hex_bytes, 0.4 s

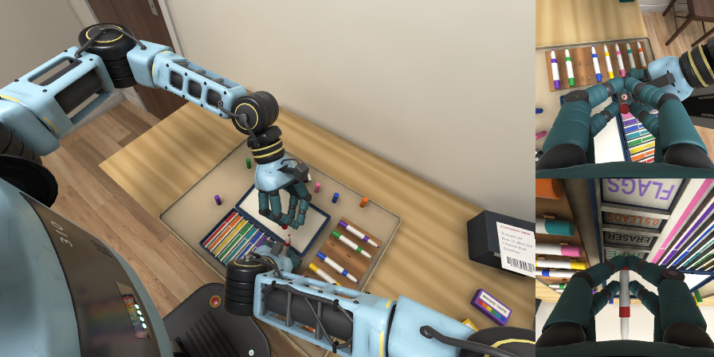R 13 597 176, 26 86 44, -86 0 51, 0, tips 19 -5 131, 19 8 131, -19 12 131, -19 -13 131. L 32 471 216, 29 77 -57, -78 -16 -60, 0, tips 19 5 130, 19 -8 130, -19 -13 131, -19 13 130. Base. Camera 1431, -3 83 56, 100 3 0

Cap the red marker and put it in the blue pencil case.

800800800800800800FFF8008008008008008008008008008008008008657F38CC7F07D6810FFF800800800800800800800800800800800800800800800
